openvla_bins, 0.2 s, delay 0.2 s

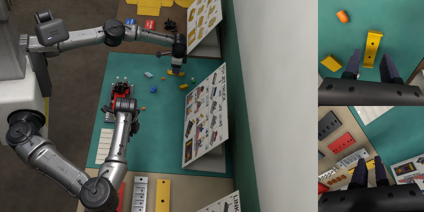R -125 115 1402, -5 63 78, 39 -70 60, 18. L 93 -199 1913, -5 63 78, 18 -76 63, 42. Base. Camera 2194, 5 -63 -78

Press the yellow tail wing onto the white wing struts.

128 128 128 128 128 128 48 127 134 135 128 128 128 113 128 128 128
